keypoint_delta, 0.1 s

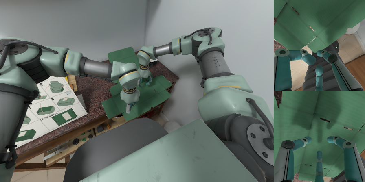R 47 522 490, 0 100 0, 35 0 -94, 50, tips 0 -33 146, 28 17 146, -28 17 146. L -32 463 265, 0 100 4, 94 -1 33, 9, tips 0 0 147, 17 -9 108, -16 -9 108. Base. Head -24 51. Camera 1392, 0 79 62, 100 0 0

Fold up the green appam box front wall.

R504509499490499502508500500t500500500i500500500m500500500 L544556478507501479496500510t500501500i500500500m500500500 B500500500
